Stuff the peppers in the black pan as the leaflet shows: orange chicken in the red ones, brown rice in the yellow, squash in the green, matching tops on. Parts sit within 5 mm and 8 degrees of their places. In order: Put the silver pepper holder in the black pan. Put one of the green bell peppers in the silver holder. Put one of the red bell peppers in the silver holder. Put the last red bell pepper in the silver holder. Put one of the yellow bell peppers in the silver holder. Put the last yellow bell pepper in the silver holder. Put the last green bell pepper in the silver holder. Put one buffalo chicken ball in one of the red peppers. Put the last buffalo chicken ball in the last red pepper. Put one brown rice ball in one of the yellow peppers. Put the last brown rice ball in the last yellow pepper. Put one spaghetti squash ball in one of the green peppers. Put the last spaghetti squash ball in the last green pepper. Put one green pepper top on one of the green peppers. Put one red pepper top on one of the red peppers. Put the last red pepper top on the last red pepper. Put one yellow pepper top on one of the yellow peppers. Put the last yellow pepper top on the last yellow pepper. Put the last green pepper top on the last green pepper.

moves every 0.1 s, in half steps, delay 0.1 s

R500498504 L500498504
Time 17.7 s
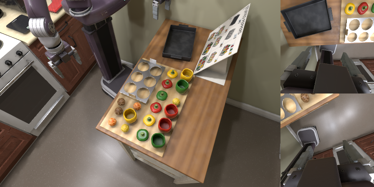C559 R412644376500600501434501425094e414535421 L526636460500600500435500424094e499530502

B501498501
B503491503
B506482506
R497500496 B509473509
B511465511
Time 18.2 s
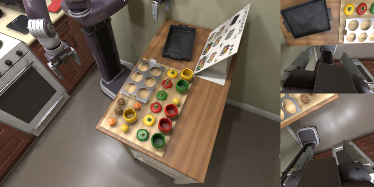C559 R413643372500600500435500424094e413535418 L525636458500600499436500424094e497530499

B514457514
B517450517
B519444519
B521439520
B522436521
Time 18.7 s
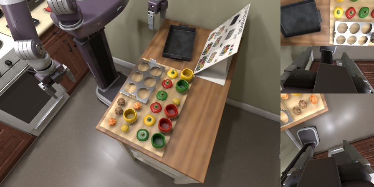C559 R411644346500600501440500420094e409535394 L518636438500600500440500420094e489530480

B523434522
B523433523
B523433523
B523433522
B521437521
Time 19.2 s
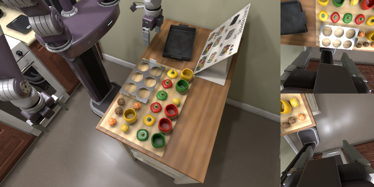C559 R411644309500600501446501416094e406535358 L510636410500600500447500415094e478530450

B520441520
B518446518
B516452516
B514459514
B511467511
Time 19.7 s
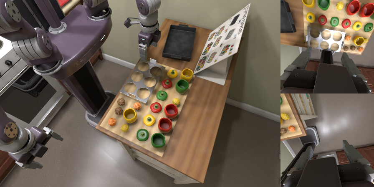C559 R414644280500600501452501412094e405534328 L506636387500600500452500412094e471530424

B508475508
B505484505
L499498506
hold
hold
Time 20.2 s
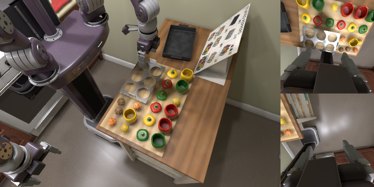C559 R415644271500600501454501411094e406534316 L505636379500600500454500411094e469530414

hold
hold
hold
R493496512500504500500 L495508504500496500460
R488490527500508500500 L493518512500490500460
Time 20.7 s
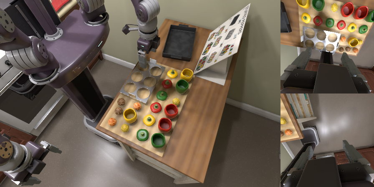C559 R415644271500600501454501411094e406535316 L505636379500600500454500411094e469530414

R481486540500518500500 L492526519500480500460
R477484547500526500500 L491530518500472500470
R476484550500532500500 L489534517500466500500
R476484553500536500500 L490534515498464499500
R474484557500538500500 L489534517498462499500
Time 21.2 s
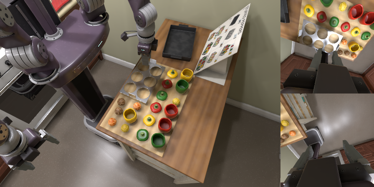C559 R410641281500600500436500423094e403530323 L503644383500600500476500403034e471532412

R474484557500538500500 L491532518500462500500
R476482558500538500500 L491532518500462500500
R476482558500538500500 L490534515500462500500
R476482558500536500500 L490534515500462500500
R479484557502536501500 L489534517500462500500
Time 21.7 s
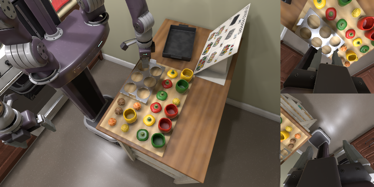C559 R404637296500600499414500449094e399525336 L500653386500600500510500401034e474535410

R480484555503534499500 L490534515499462497500
R482486551501532498500 L490534515501462498500
R485488542500522500500 L491534513500462500500
R488490532502512501500 L493534514500462500500
R493494517502506501500 L493534514498464499500
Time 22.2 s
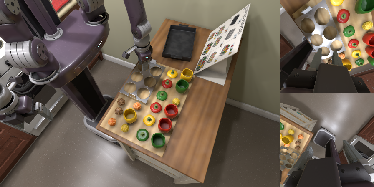C559 R399634308501600499404500473094e397522350 L498662390500600501544501410034e478540407

L491536513498462499500
R499500502 L492536511500462500500
L492536511500462500500
L493536512500462500500
L493534512500462500500
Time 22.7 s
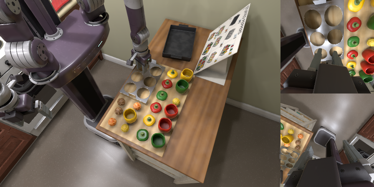C559 R399634309500600500403500475094e397522352 L496672393500600500572501430034e483547404

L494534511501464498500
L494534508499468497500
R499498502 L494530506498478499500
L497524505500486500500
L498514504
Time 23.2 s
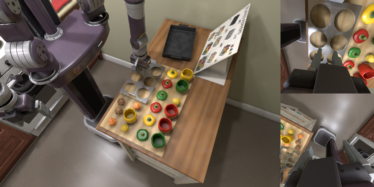C559 R399634309500600500403500475094e397522352 L495681394500600500588500452034e487554401

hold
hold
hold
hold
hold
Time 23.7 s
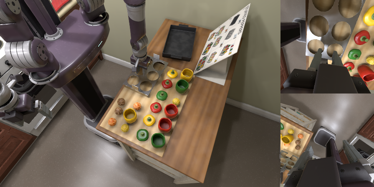C559 R399634309500600500403500475094e397522352 L495682395500600500589500453034e488556400

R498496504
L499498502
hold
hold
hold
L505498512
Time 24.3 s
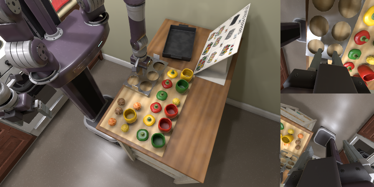C559 R399633309500600500403500475094e397522353 L495682395500600500588500453034e488556400

L510498524
Re500502500 L520504544500502500500e533504527
L527516560500504500500e546514538
Re500500504 L526540557e542538536
L520560543500502500500
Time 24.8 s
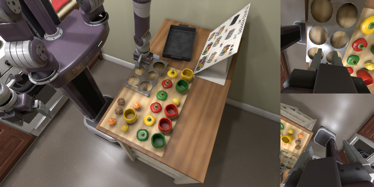C559 R399633309500600500403500475094e397522353 L499685404499600500588501452034e494557406

L510572524501504498500
L503574511
L501560503
L497538501498500499466
L497518501
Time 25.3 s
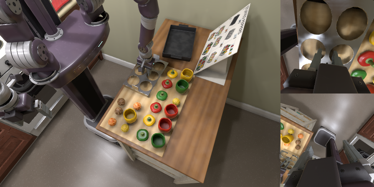C559 R399633309500600500403500475094e397522353 L502702408500600501587501450032e502574408

L499508502
hold
hold
hold
L499492502
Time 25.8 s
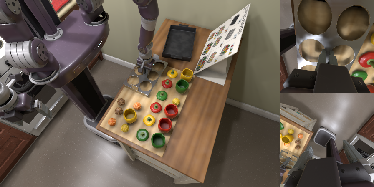C559 R399633309500600500403500475094e397522353 L502702408500600500587500450012e503576408

L503474506
L518446521500498500500
L533428540500496500500
L551434561500494500500
L566450576500492500500
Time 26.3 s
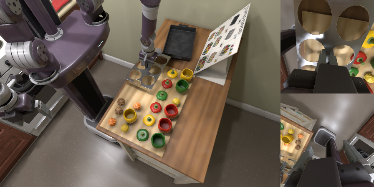C559 R399633309500600500403500475094e397522353 L507692414500600499588500452012e502567414

L576468583500490500500
L579476585500490500500
L581486586500490500500
L578490587501490498500
L578494589501490498500
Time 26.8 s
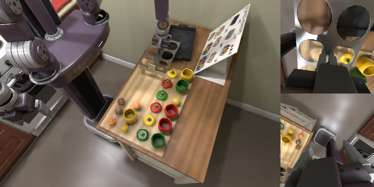C559 R399633310500600500403500475094e397522353 L526686436499600499591501459012e507561435

L578496589501490498500
L579498590503490499500
L579498590503492499500
L578500589502492496500
L576502588502490496500
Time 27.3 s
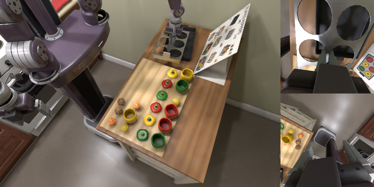C559 R399633310500600500403500475094e397522353 L546686458498600499594501466012e511568452

L573508584501490498500
L566512576501494498500
L548516555502496496500
L529516531
L511510513
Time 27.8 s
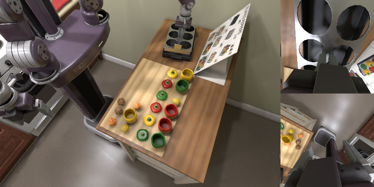C559 R399633310500600500403500475094e397522353 L562690477499600499596501472012e515583463

hold
hold
L498494499
hold
hold
hold
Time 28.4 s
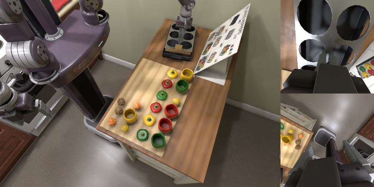C559 R399633310500600500403500475094e397522353 L563691478500600500596500472012e515586464

L497494496
hold
L496494498
hold
hold
L496506500504500500500
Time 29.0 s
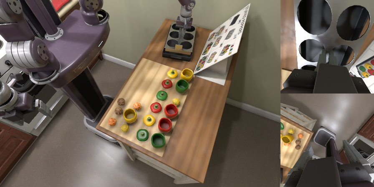C559 R399633310500600500403500475094e397522353 L563691477500600500596500472012e515585463

L495522502507500499500
L495538502
L496546500
L496536498
L498520499501500498500
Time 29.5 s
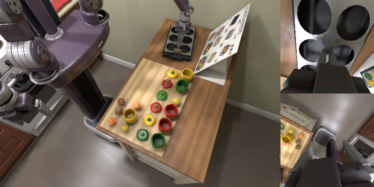C559 R399633310500600500403500475094e397522353 L563699478500600503596501472012e516592463

L498506499
hold
hold
hold
L498496499500500500516
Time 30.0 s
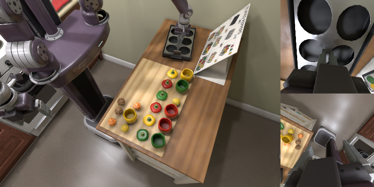C559 R399633310500600500403500475094e397522353 L563702478501600503596500472012e516595463

hold
hold
L496498500
L496496500
L498484499
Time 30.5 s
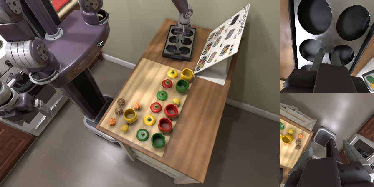C559 R399633310500600500403500475094e397522353 L563702478501600503596500472028e516594463

L499466497
L497438489500502500500
L492418477500506500500
L484416453501516498500
L477426431500526496500
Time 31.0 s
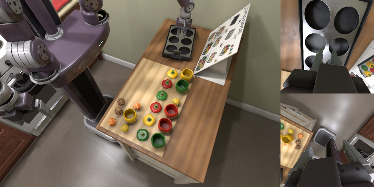C559 R399633310500600500403500475094e397522353 L562689474501600504595500469028e515584461

L477444420498534495500
L476460417498538495540
L476470417500538496540
L474476416500538496535
L475480414498540495500
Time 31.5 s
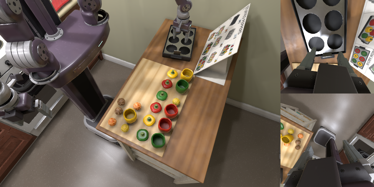C559 R399633310500600500403500475094e397522353 L557678456507600503583496444068e511566449

L475484414498540495500
L473486413498540495500
L474488412498540495500
L474490412498540495500
Re500502500 L473492413498538495500e490484450
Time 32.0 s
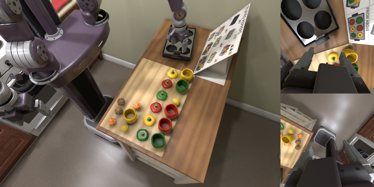C559 R399633310500600500403500475094e397522353 L550674431514599499555491417081e506559437

L474492412498538495500
L474494412498540495500
L474496412498540495500
L474496412498540495500
L473498411498540495500
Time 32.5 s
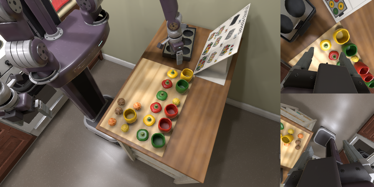C559 R399633310500600500403500475094e397522353 L544672409517598493523489403081e503555424

L474498412498538495500
L474498412497538494500
L475498410498540492500
L474498412499540493500
L473498411498540495500
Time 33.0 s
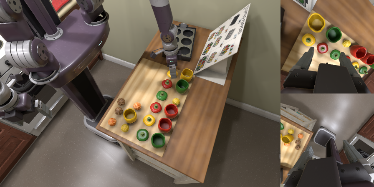C559 R399633309500600500403500475094e397522353 L538672386519597487488489401081e498556411

L473498411498540495500
L473498411498540495500
L473498411498540495500
L473500411497540494500
L474500412497540494500
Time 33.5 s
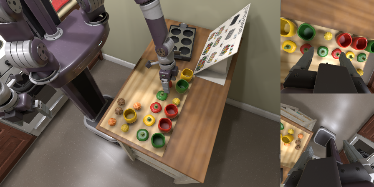C559 R399633309500600500403500475094e397522353 L531672363518596480454490412081e492559400

L473500411499540493500
L473500411499538493500
L472502413498538495500
L473504413497540494500
L473504413497540494500
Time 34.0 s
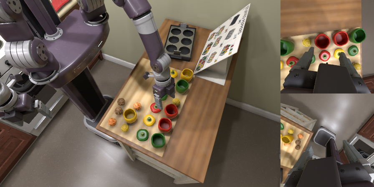C559 R399633309500600500403500475094e397522353 L525673340515595474426493433081e487565390

L471506414497540494500
L471506414498540495500
L473510413498540495500
L472514415497538494500
L472522413497532494500
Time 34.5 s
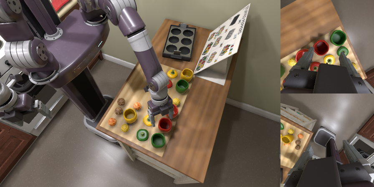C559 R399633309500600500403500475094e397522353 L518676318510595469407498463081e483575380

L472528415498526495500
L479530441497516496500
L489528469
L497516489
hold
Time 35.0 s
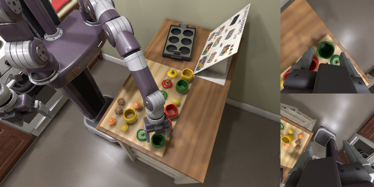C559 R399633309500600500403500475094e397522353 L513683302508594467403500477081e479593373

hold
L498498504500502500500
hold
hold
hold
hold
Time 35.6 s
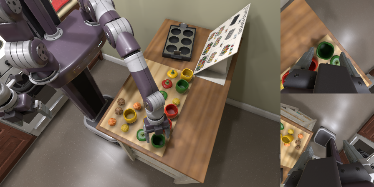C559 R399633309500600500403500475094e397522353 L513683302508594467402500478081e479594373

L500498504
L502500505
hold
L500498504
hold
hold
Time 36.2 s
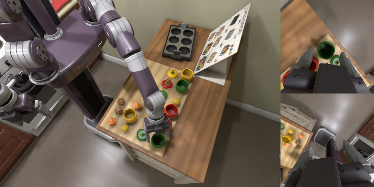C559 R399633309500600500403500475094e397522353 L514683302508594467402500478081e479594373

L501506503
L501518503
L501534503
L501542503
L501538503
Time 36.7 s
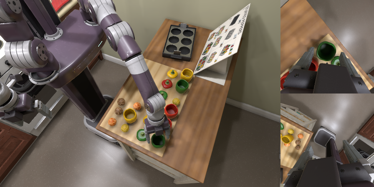C559 R399633309500600500403500475094e397522353 L514688302507594467402500478081e479598373

L501526503498498499482
L498512504
L498504504
hold
hold
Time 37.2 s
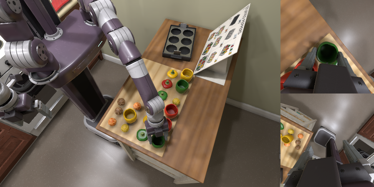C559 R399633309500600500403500475094e397522353 L514693302508594466403501477065e479604373

L498504504502502501496
hold
hold
hold
L498486504500500500500
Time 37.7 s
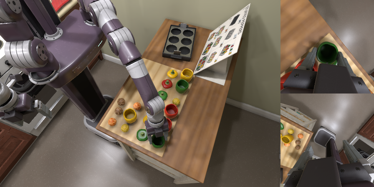C559 R399633309500600500403500475094e397522353 L514693302508594467402500478064e479604373

L498466504
L502432505500496500500
L505408516500492500500
L514404541500484500500
L523418569500476500500
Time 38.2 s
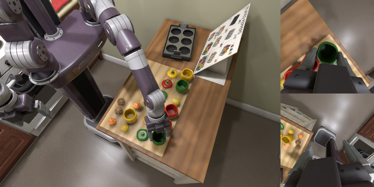C559 R399633309500600500403500475094e397522353 L515679304510594466403501474064e479591374

L532450594502470501500
L539476606502466501500
L540494612502464501500
L539496614502466501500
L538498615502466501500
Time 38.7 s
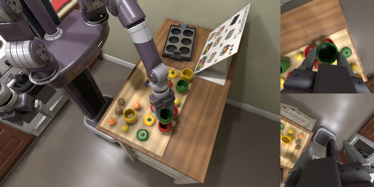C559 R399633309500600500403500475094e397522353 L524671329518594470414500448064e483569384

L538498615503466499500
L538498615503464499500
L538496615500464500500
L538498615500466500500
L538498615502466501500
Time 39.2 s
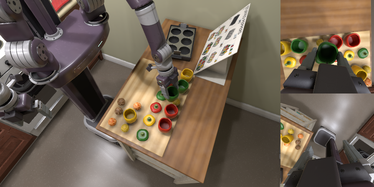C559 R399633309500600500403500475094e397522353 L534670357526594477434500425064e488560396

L540498616502464501500
L540496616501464498500
L540496616501466498500
L540496616503466499500
L538498615502464501500
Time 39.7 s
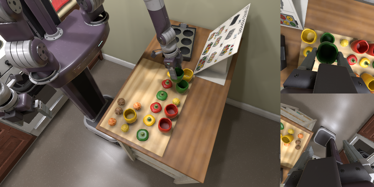C559 R399633309500600500403500475094e397522353 L543671386532594486459500409064e493558411

L538498615500464500500
L538496615501466498500
L538496615503466499500
L538496615502464501500
L538498615500464500500
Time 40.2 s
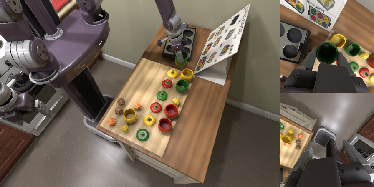C559 R399633310500600500403500475094e397522353 L553671416534594496489500401064e497558426

Re500502500 L538498615501464498500e524508553
L537500614503466499500e520510551
Re499498497 L537500614503466499500
L537500614501464498500
L537500614501464498500
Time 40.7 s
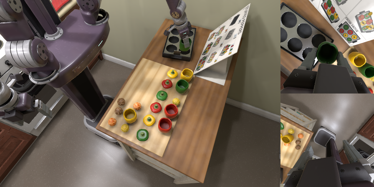C559 R399633310500600500403500475094e397522353 L563671445533594507519500402064e503561440

L537502614502466501500
L535504614502466501500
L535506614501466498500
L535510614501466498500
L534514611501466498500
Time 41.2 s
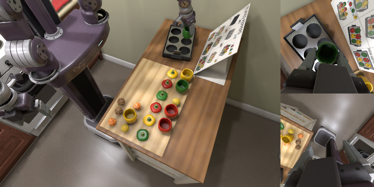C559 R399633310500600500403500475094e397522353 L572673474529594516548500412064e508568454

L531520605503474499500
L528526592504482497500
L518528564502490496500
L509526534
L501514514501498498500
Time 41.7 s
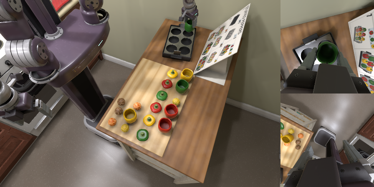C559 R399633310500600500403500475094e397522353 L579680496526594521563500422064e512582465

hold
hold
hold
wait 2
L497496496
hold
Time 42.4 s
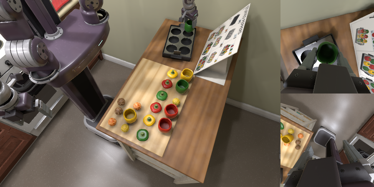C559 R399633310500600500403500475094e397522353 L579682497527594522563500422064e512585466

L497496496
hold
hold
hold
L496512498
L496528495
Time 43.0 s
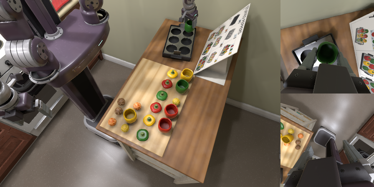C559 R399633310500600500403500475094e397522353 L579682496527594522563500422064e512585466

L496546495
L496552498
L498544499
L498526499
hold
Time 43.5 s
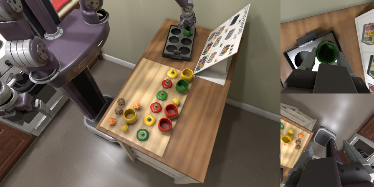C559 R399633310500600500403500475094e397522353 L579694496526594522563500422064e513594466

L496500500
hold
hold
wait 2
L498498499500500500510
hold
